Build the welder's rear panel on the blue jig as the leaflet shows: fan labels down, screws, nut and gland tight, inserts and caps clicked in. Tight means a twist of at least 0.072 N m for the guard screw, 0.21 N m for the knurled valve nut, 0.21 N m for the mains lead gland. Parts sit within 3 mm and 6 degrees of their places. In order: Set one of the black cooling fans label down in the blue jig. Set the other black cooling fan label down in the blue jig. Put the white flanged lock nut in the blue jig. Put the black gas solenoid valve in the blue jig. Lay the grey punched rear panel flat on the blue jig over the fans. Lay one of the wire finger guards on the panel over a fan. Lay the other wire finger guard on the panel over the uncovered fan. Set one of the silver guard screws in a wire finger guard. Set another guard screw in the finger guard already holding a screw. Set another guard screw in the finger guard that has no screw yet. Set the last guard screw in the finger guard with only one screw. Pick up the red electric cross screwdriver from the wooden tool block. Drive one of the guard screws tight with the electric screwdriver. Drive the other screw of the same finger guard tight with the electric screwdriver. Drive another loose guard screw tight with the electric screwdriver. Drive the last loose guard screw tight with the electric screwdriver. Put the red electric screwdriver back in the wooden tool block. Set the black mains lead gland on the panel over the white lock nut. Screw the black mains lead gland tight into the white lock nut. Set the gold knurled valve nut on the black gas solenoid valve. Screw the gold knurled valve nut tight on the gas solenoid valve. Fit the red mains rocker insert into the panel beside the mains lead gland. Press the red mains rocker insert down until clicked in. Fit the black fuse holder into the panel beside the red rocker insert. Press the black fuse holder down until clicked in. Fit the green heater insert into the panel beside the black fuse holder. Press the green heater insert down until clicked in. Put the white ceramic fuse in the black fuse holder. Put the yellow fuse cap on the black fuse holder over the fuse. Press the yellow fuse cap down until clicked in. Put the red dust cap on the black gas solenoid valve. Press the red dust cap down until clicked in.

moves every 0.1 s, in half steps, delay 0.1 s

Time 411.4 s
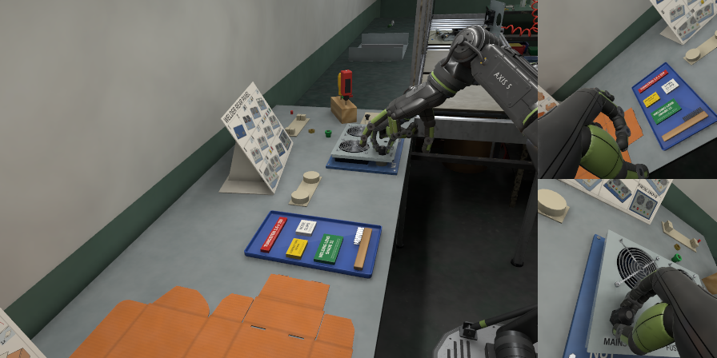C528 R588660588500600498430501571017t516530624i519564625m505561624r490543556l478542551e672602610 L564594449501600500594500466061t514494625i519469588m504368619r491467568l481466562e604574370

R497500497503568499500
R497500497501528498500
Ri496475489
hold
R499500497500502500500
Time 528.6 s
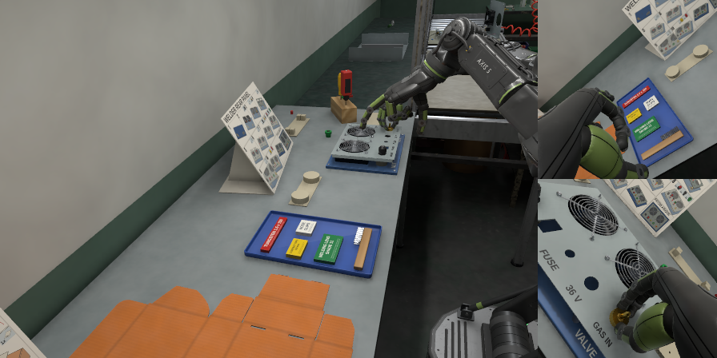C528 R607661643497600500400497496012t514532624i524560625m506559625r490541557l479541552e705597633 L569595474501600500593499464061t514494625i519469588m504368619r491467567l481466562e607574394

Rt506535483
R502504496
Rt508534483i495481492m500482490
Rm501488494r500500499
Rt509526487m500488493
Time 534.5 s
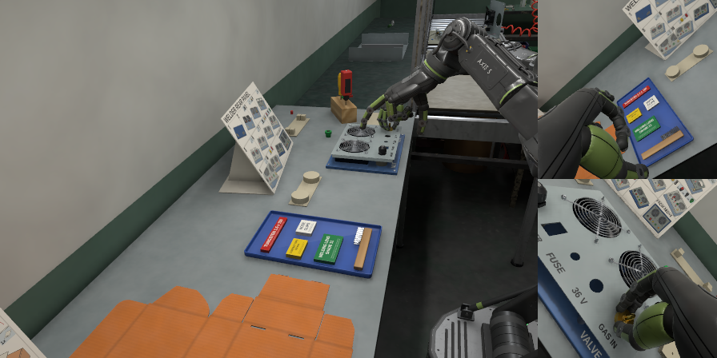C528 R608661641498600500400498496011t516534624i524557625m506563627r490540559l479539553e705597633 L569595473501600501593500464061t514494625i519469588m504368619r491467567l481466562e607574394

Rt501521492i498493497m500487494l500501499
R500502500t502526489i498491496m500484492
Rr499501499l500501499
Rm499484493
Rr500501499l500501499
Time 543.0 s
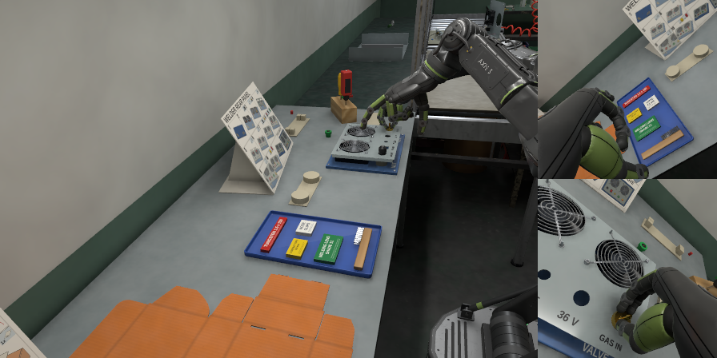C528 R607660642498600501408498539009t514536622i524557623m508563624r490542556l478542551e705596633 L569595473501600501593500464061t514494625i519469588m504368619r491467567l481466562e607574394

R504510502501518498500
hold
hold
Rt508534481i497487494
R505508502t507525489i498494497m497487495r500499502l500499501
R505504502t504502499i499506501m498499499r500498506l501498503
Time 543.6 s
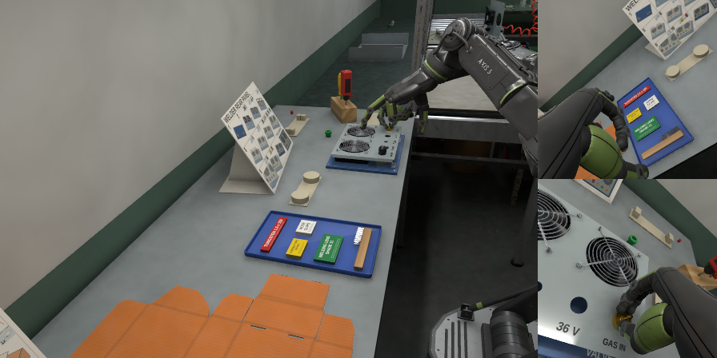C528 R607660641497600501413497549008t512536622i524556623m508563624r490543556l478542551e704597633 L569595473501600501593500464061t514494625i519469588m504368619r491467567l481466562e607574394

R507502503t503487502i500515502m499508501r500498505l501498507
Rt504484503i501517503m499510502r500498507
Rt502481503i501514502m499510502r500499505
Rt501482502i500504500m499504501r500499503l500500502
R501498498t500495500r500500502
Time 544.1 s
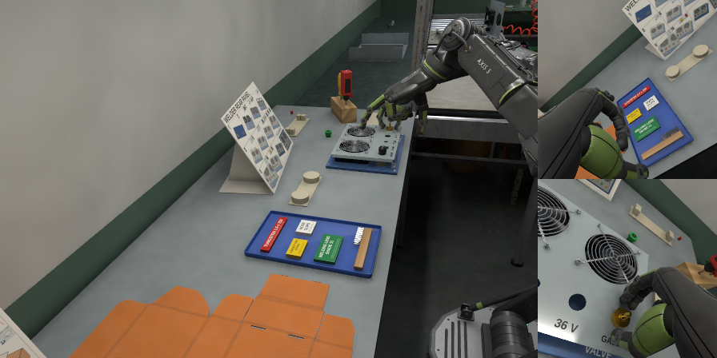C528 R608660642499600501413498549038t515521625i524574626m506573625r490540565l479539558e704597633 L568595474501600500593499464061t514494625i519469588m504368619r491467567l481466562e607574394

Rt500502500i500498500m500499500l500500501
hold
Rt500505500i500497500m500497500
R498498495t500511498i499495499m500495499r500500499l500500499
R496498494t499503500i500498500m500498500r500501500l501500500
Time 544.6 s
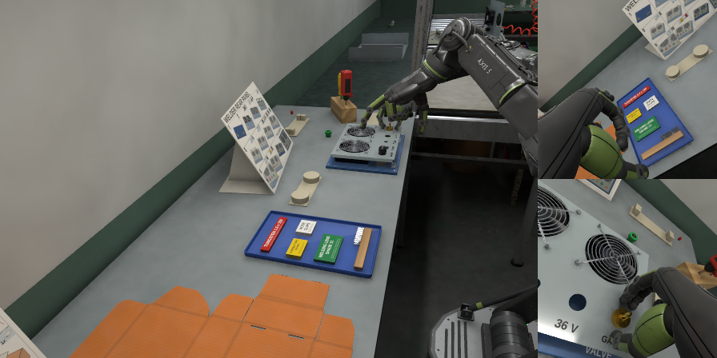C528 R608660642499600501413498549034t516522624i524571625m506571625r490540566l479539560e704597633 L569595474501600500593499464061t514494625i519469588m504368619r491467567l481466562e607574394

R498502495t500510498i500495499m500495498r500500498l500500499
R501506498t500497501i500501501m500501501r500500501l500500501
R501506498i500502500
Rt500495501m500503501r500500501
Rt500498500
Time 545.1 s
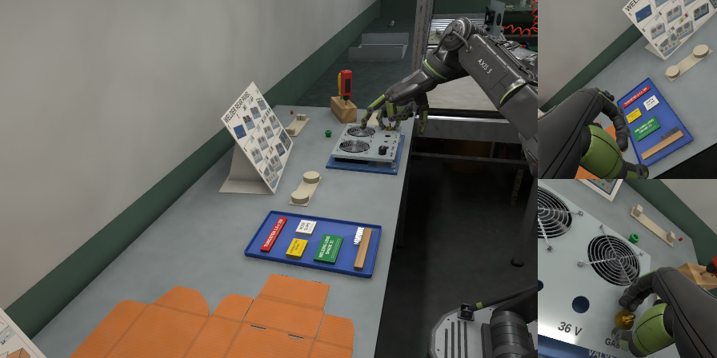C528 R607661641498600501413498549030t515525624i523570625m506569626r490540567l478539560e703597634 L569595473501600501593500464061t514494625i519469588m504368619r491467567l481466562e607574394

Rt500499500
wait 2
Rt501512500m498491501
Rt503526495m498484493
Rt504528494m499484493
Rt504530489m500485492
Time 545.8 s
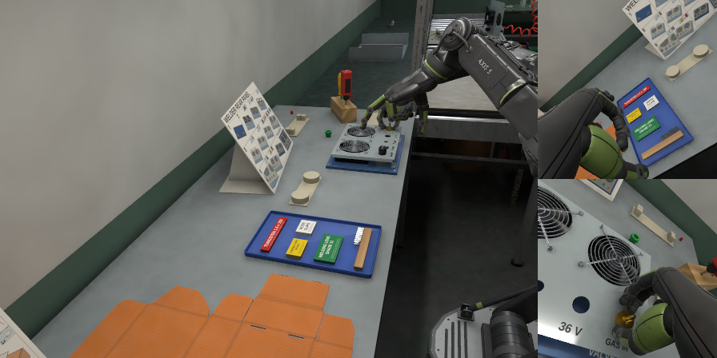C528 R607661641499600501413498549021t516531624i524571625m504564625r490540566l478539560e703597634 L569595473501600501593500464061t514494625i519469588m504368619r491467567l481466562e607574394

Rt502533485m501485492
R502502501t500535482
Rt497535480
Rt496535479
hold
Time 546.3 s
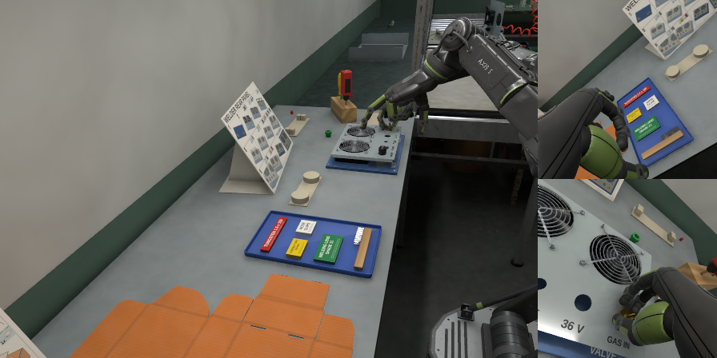C528 R607661641499600501413498549010t523543622i524571625m502565623r490540566l478539560e703597634 L569595473501600501593500464061t514494625i519469588m504368619r491467567l481466562e607574394

Rt493526483m503483492
hold
Rm501489494
hold
Rm501489494
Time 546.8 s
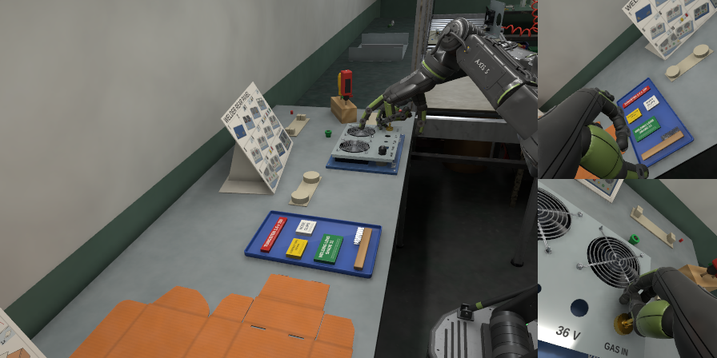C528 R606661642498600501413498549000t517573604i524571625m504557620r490540566l478539560e703597634 L568595474501600500593499464061t514494625i519469588m504368619r491467567l481466562e607574394

R510502498500506500500
R508502497500518500500
R508502497498526499500
R508502497499530497500
R508502497499526497500
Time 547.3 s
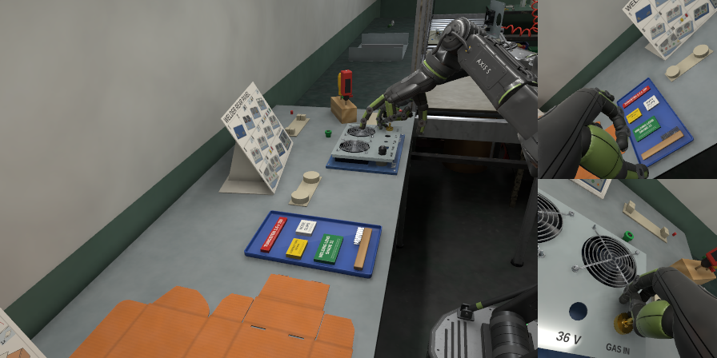C528 R606661642497600502418497558000t518573604i524573625m505558620r490540566l478539560e702597634 L568595474501600500593499464061t514494625i519469588m504368619r491467567l481466562e607574394

hold
hold
hold
Rt497463518i499500500m501516505
R511500496t498456519m502519506
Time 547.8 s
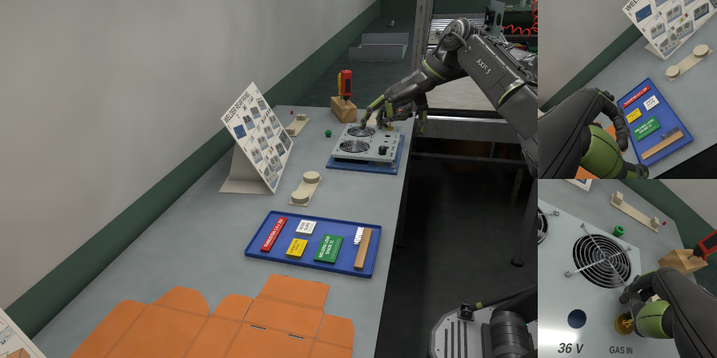C528 R606661642498600502425497566000t518573604i524573625m505558620r490540566l478539560e700598634 L568595474501600500593499464061t514494625i519469588m504368619r491467567l481466562e607574394

R510496498t498458516m502521506
R507494503t496463508m501507502
R505500502t495466506m500498500
Rt496470504m499495499
Rt499494501m499496499
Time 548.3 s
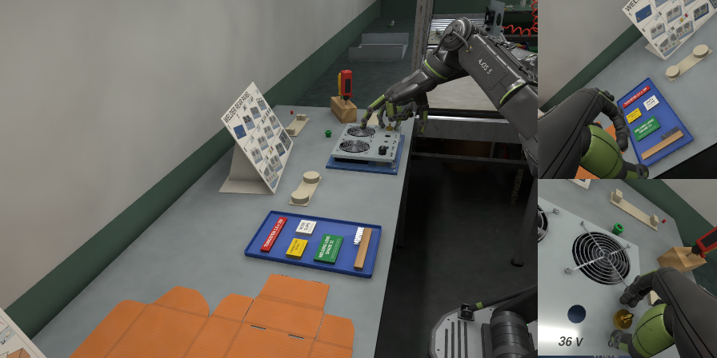C528 R607660641499600501425498567043t515516624i523573625m507576626r490540566l478539560e701598634 L569595474501600501593500464061t514494625i519469588m504368619r491467567l481466562e607574394

Rt501507500
Rt501511500
hold
hold
hold
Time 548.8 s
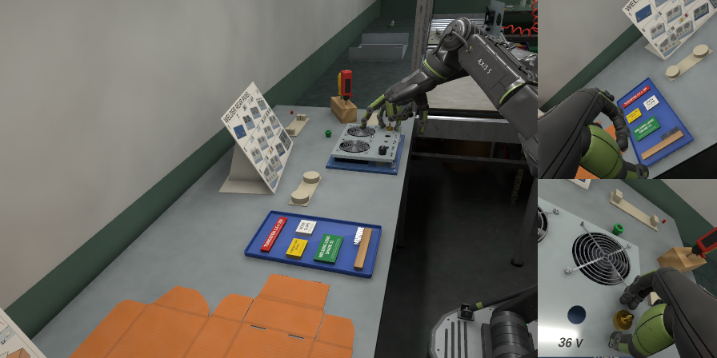C528 R607660641499600501425498567037t515520625i523573625m506573625r490540566l478539560e701598634 L569595474501600501593500464061t514494625i519469588m504368619r491467567l481466562e607574394

R500498500
hold
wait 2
R501498494
R498498490
R497498488e488494501
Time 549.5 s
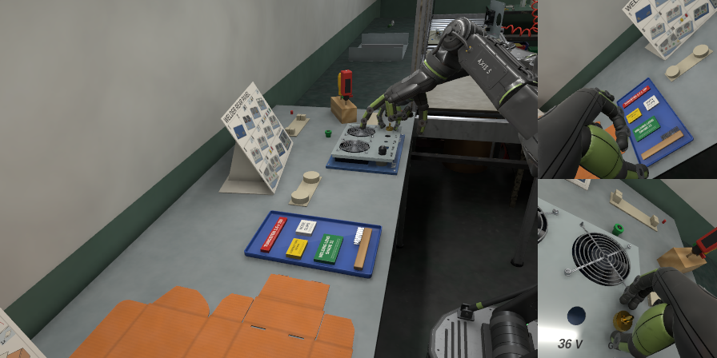C528 R607660641499600501425498567037t515521625i523573625m506573625r490540566l478539560e700598634 L568595474501600500593499464061t514494625i519469588m504368619r491467567l481466562e607574394

R497498488
R500498491
R505500494
R509500495
R509500495
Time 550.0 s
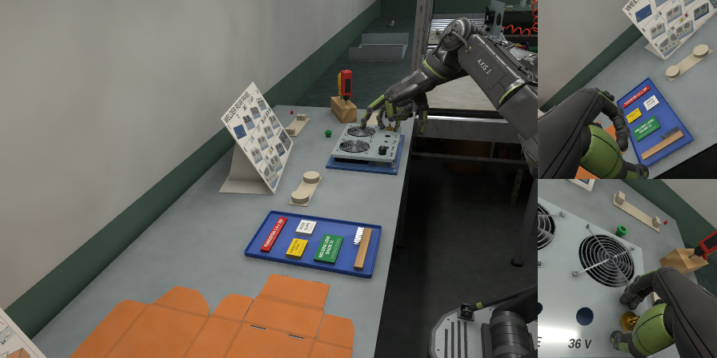C528 R606660639498600502425498566037t515521625i523573625m506573625r490540566l478539560e699597634 L568595474501600500593499464061t514494625i519469588m504368619r491467567l481466562e607574394

R509500495
R509500495
hold
hold
R503500497
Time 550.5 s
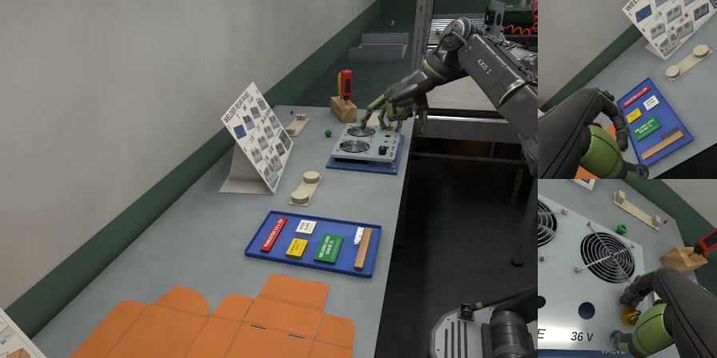C528 R608661638498600502425498566038t515521625i523573625m506575626r490540566l478539560e701597634 L568595474501600500593499464061t514494625i519469588m504368619r491467567l481466562e607574394

hold
hold
hold
R504500500
R506500501
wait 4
R504500500
R506500501
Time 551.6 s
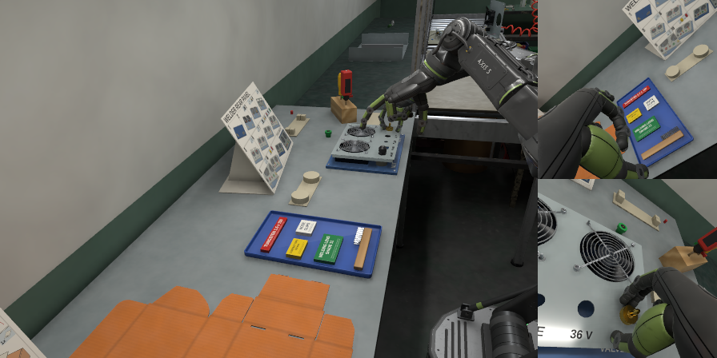C528 R608661638498600502425498566038t515521625i523573625m506576626r490540566l478539560e701597634 L568595474501600501593499464061t514494625i519469588m504368619r491467567l481466562e607574394

R506500501
hold
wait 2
R506500501
hold
R506500501
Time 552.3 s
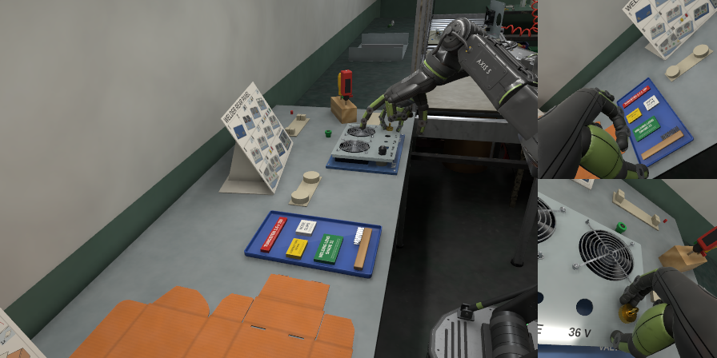C528 R609661639498600502425498566039t515521625i523573625m507577626r490540566l478539560e702597634 L568595474501600501593499464061t514494625i519469588m504368619r491467567l481466562e607574394

hold
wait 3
R501498503
R497496503
R495496502
R494494499
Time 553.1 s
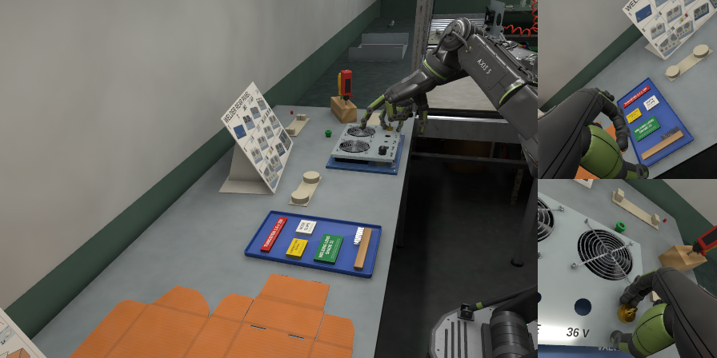C528 R609661639499600501425498567038t515521625i523573625m506575626r490540566l478539560e702597634 L568595474501600501593499464061t514494625i519469588m504368619r491467567l481466562e607574394

Rm500498500
Rm500499500
hold
hold
R497486501t500498500i500502500m500501500
R497472503
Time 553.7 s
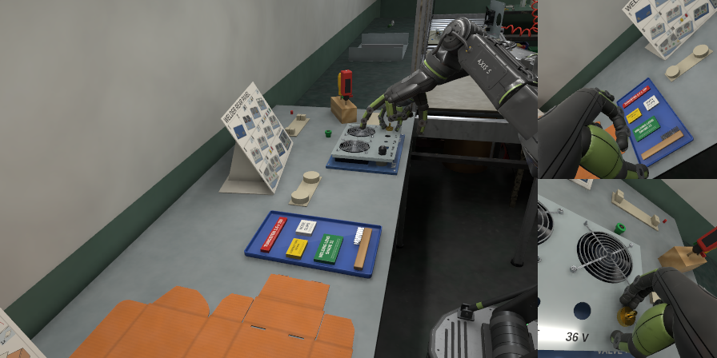C528 R608660639499600501425498567037t515521625i523573625m506573626r490540566l478539560e701597634 L568595474501600500593499464061t514494625i519469588m504368619r491467567l481466562e607574394

R499456502
R500448500
R501452498
R501462498
R501478498
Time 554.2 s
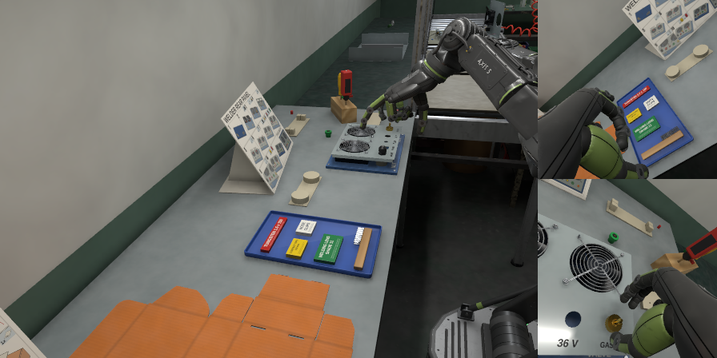C528 R607650640498600501425498567040t515519625i523575625m506574626r490540566l478539560e702595634 L569595474501600500593499464061t514494625i519469588m504368619r491467567l481466562e607574394

hold
hold
R501482498t500495500i500505500m500505500
R502462495500498500500
R506442481500494500500
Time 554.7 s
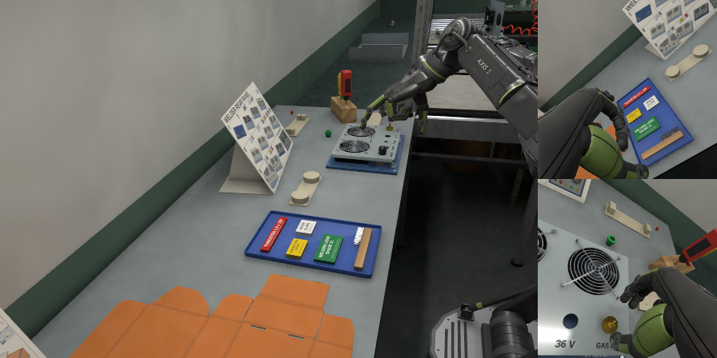C528 R607647640499600501425498567042t515518625i523576625m506575626r490540566l478539560e702594634 L568595474501600500593499464061t514494625i519469588m504368619r491467567l481466562e607574394

R510430467501492498500
R515422454501490498500
R516424441500486500500
R518424438500484500500
R518426438499484497500
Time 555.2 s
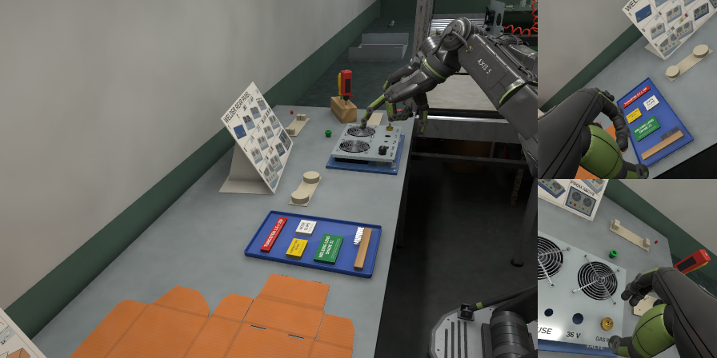C528 R609629630498600501420498560050t515514625i523580625m506579626r490540566l478539560e703592634 L569595474501600500593499464061t514494625i519469588m504368619r491467567l481466562e607574394

R517426435499486497500e485476500
R517426435499486497500e483468499
R517424435499484497500e480472500
R517426435499484497500e474474499
R517430439500486500500
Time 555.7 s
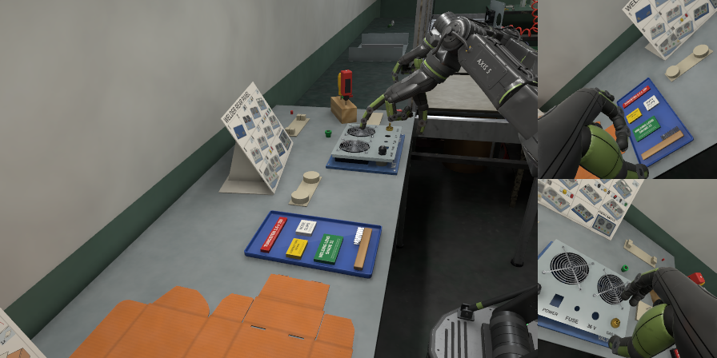C528 R613609613500600500412500548050t515514625i523580625m506579626r490540566l478539560e700585633 L568595474501600500593499464061t514494625i519469588m504368619r491467567l481466562e607574394

R515438448500488500500
R512452459498490499500
R508468473499494497500
R504482486
R502494495500498500500
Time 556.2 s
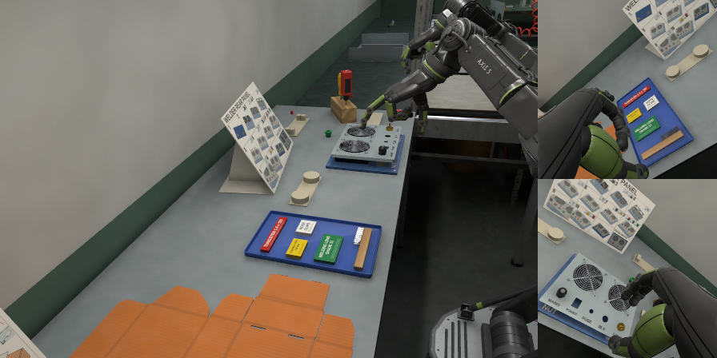C528 R616595600500600500408500539050t515514625i523580625m506579626r490540566l478539560e693579633 L568595473501600501593499464061t514494625i519469588m504368619r491467567l481466562e607574394

R503498499
hold
hold
hold
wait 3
B501497500
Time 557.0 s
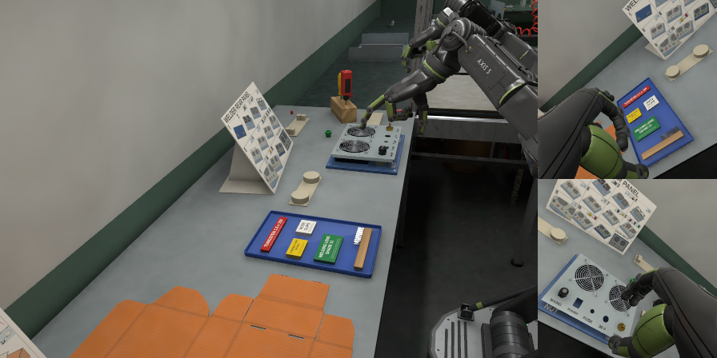C528 R616594600500600500407500538050t515514625i523580625m506579626r490540566l478539560e693579632 L568595474501600501593499464061t514494625i519469588m504368619r491467567l481466562e607574394

B504490500
R504500502 B510478500
B515467501
B519457501
B522449501
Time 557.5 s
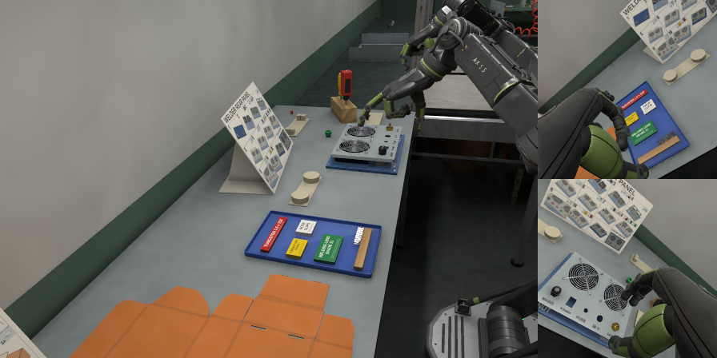C528 R616594607500600501407500538050t515514625i523580625m506579626r490540566l478539560e693579642 L568595481501600501593500464061t514494625i519469588m504368619r491467567l481466562e606574403

B525443501
B526441502
B526441501
R502498496500500500500 B525443501
B523447501
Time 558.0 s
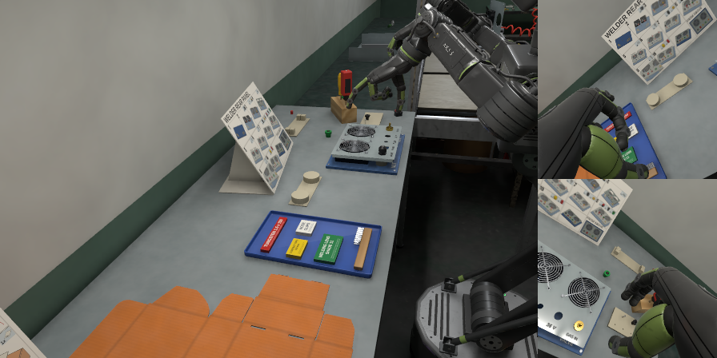C528 R613594641500600500407500537050t515514625i523580625m506579626r490540566l478539560e690579674 L566595515501600500593499464061t514494625i519469588m504368619r491467567l481466562e605574435

R502496495 B521452501
B517461501
B513472501
B508483500
hold
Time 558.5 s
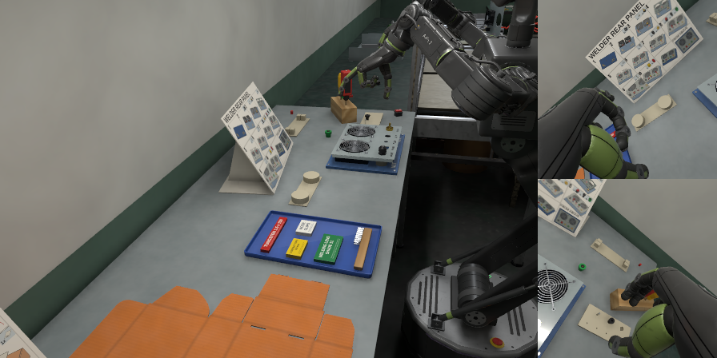C528 R611595668500600499407501537050t515514625i523580625m506579626r490540566l478539560e688579700 L565594541501600500594499465061t514494625i519469588m504368619r491467567l481466562e604574460

hold
hold
hold
hold
hold
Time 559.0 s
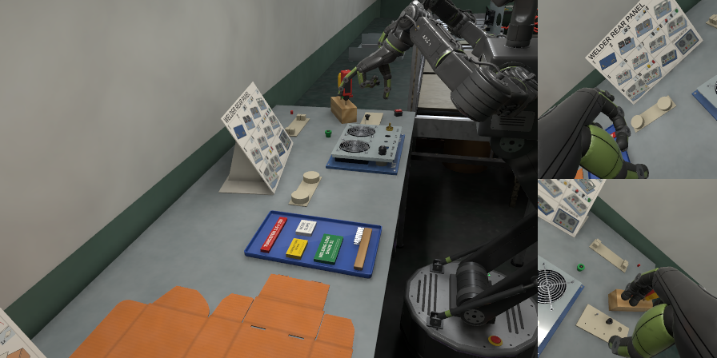C528 R611594667500600500407500537050t515514625i523580625m506579626r490540566l478539560e688579701 L565595540501600501594500465061t514494625i519469588m504368619r491467567l481466562e604574462

hold
hold
hold
R507510508500496500500
R513528519500494500500
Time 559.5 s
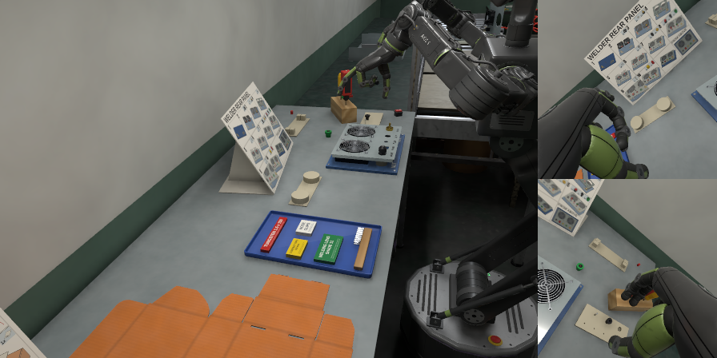C528 R611594668500600500407500537050t515514625i523580625m506579626r490540566l478539560e688579701 L565595541501600500594499465061t514494625i519469588m504368619r491467567l481466562e604574462

R523550537499490502500
R529564546499484502500
R533574553499482502500
R533576553499482502500
R535578553499482502500
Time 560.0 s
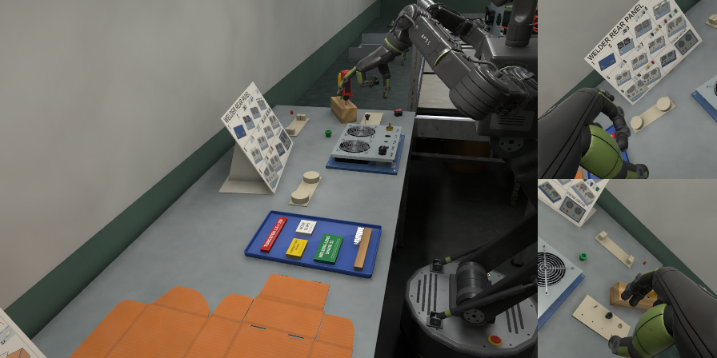C528 R617609678500600499404500527050t515514625i523580625m506579626r490540566l478539560e704589701 L565595541501600501594499465061t514494625i519469588m504368619r491467567l481466562e604574462

R534578555499482502500
R532578554499480502500
R532580554501480503500
R531580556501482503500e548510476
R531578556499482502500e535510481
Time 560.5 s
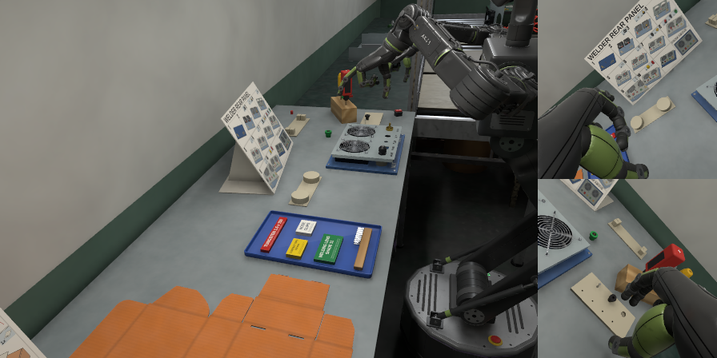C528 R626630693498600499400499509050t515514625i523580625m506579626r490540566l478539560e724594695 L565595541501600501594500465061t514494625i519469588m504368619r491467567l481466562e604574462

R532576554499482502500e524508487
R532578554499482502500e515504491 Le498500499
R530576551502482501500e506504496
R524568544502484501500
R518558528500490500500
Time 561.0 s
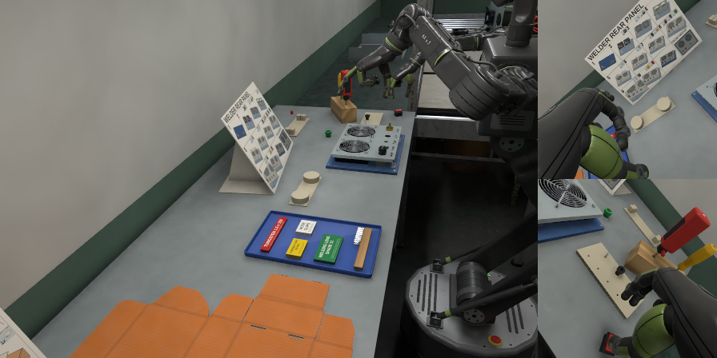C528 R634652708497600498400497493050t515514625i523580625m506579626r490540566l478539560e730596692 L565594541501600501594500465061t514494625i519469588m504368619r491467567l481466562e603575462

R509536515502494501500
R505516504502498501500
R503504499
hold
hold
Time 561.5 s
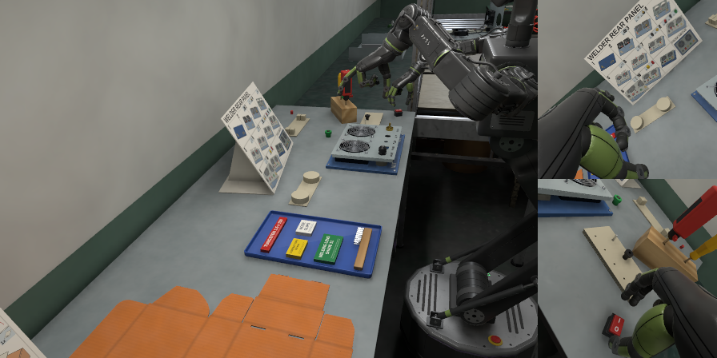C528 R637661712497600498401497488050t515514625i523580625m506579626r490540566l478539560e729596693 L565595541501600500594499465061t514494625i519469588m504368619r491467567l481466562e603575462

hold
hold
R497496497
hold
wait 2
R498510508500498500500
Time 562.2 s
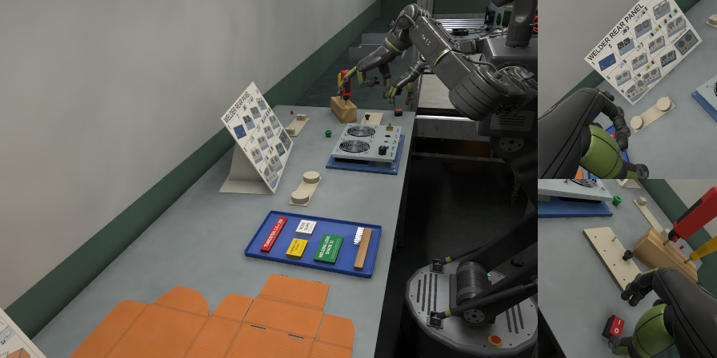C528 R636661712497600498401497488050t515514625i523580625m506579626r490540566l478539560e729596693 L565595541501600500594500465061t514494625i519469588m504368619r491467567l481466562e603575462

R499522517
R500534515501498498500
R499542506
R499538502
R500528500
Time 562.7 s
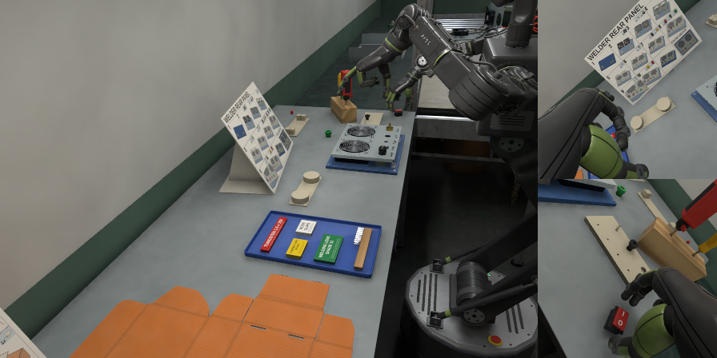C528 R636669715498600498401498486050t515514625i523580625m506579626r490540566l478539560e725596695 L565595541501600500594500465061t514494625i519469588m504368619r491467567l481466562e603575462

R501516498
hold
hold
hold
R501496498502500501500
hold
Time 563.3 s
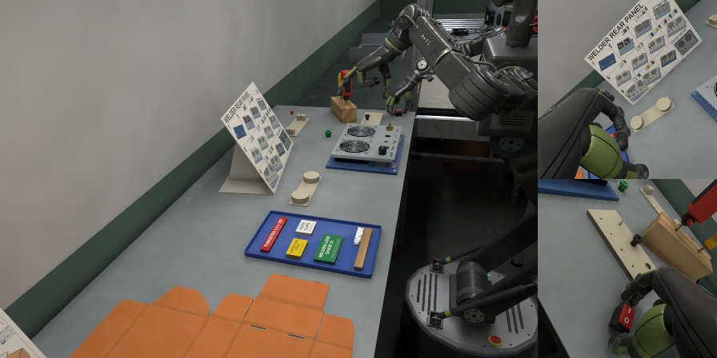C528 R636673715498600499401498486050t515514625i523580625m506579626r490540566l478539560e724596696 L565595541501600500594500465061t514494625i519469588m504368619r491467567l481466562e603575462

R501496498
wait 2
Rt500507500i500495500m500494500
hold
Rt500506500i500495500m500494500
Rt500505500i500495500m500494500
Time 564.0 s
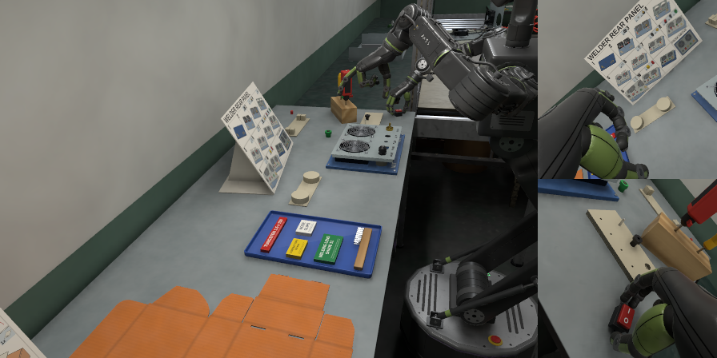C528 R636672715498600499401498486039t515520625i523575625m506574626r490540566l478539560e724596696 L565595541501600500594500465061t514494625i519469588m504368619r491467567l481466562e603575462

Rt500505500i500495500m500494500
Rt500505500i500495500m500494500
Rt500506500i500495500m500494500
Rt500500499i500495500m500499499
Rt500505499i500499500m500497499
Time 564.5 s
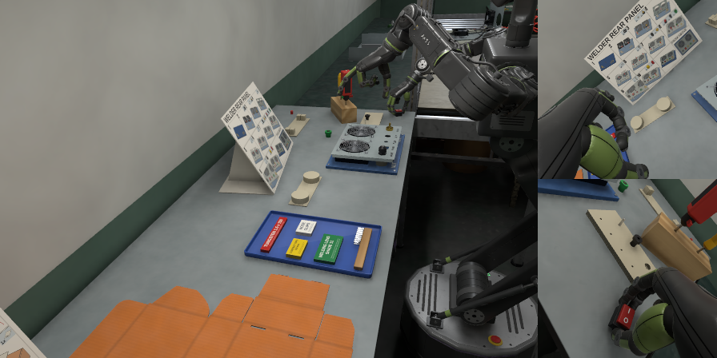C528 R636672715498600499401498486029t515524625i523569626m506567626r490540566l478539560e724596696 L565595541501600500594500465061t514494625i519469588m504368619r491467567l481466562e603575462

Rt501511497i500498499m500495498r500500498l501500498
Rt502517496i499496498m500493497r500500497l501500497
Rt501516496i499493498m500492497r500500497
Rr500500497l501500497
Rr500500497
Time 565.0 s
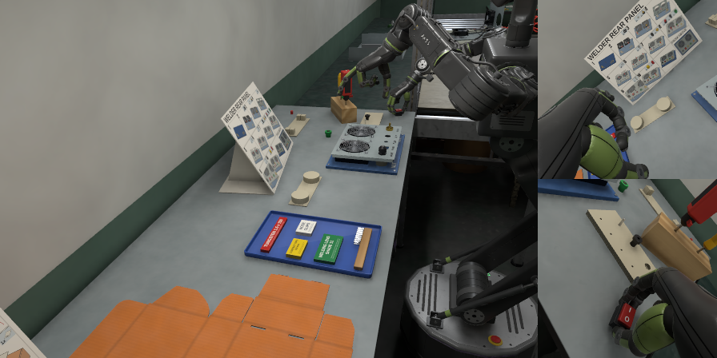C528 R636672715498600499401498486026t515527624i523568625m507567625r490540563l479539557e724596696 L565595541501600500594500465061t514494625i519469588m504368619r491467567l481466562e603575462

Rr500500497l500500498
Rr500500497l500500498
hold
R501494498r500501497l500501498
R501480498
R501464498
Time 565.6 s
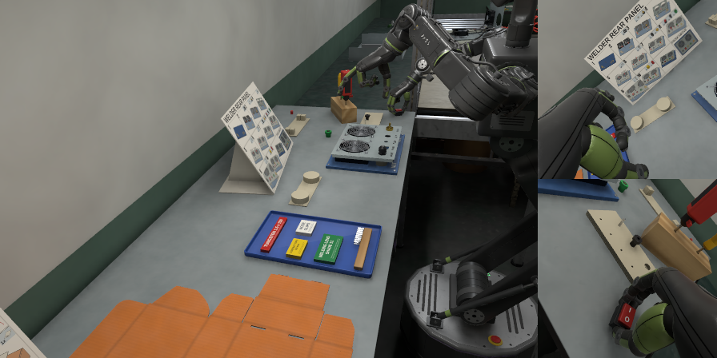C528 R636672715498600499401498486026t515527624i523568625m507567625r491540558l479540553e724596696 L565595541501600500594499465061t514494625i519469588m504368619r491467567l481466562e603575462

R501456498r499501498l500501498
R501460498
R501476498
Rr500502499l500501499
hold
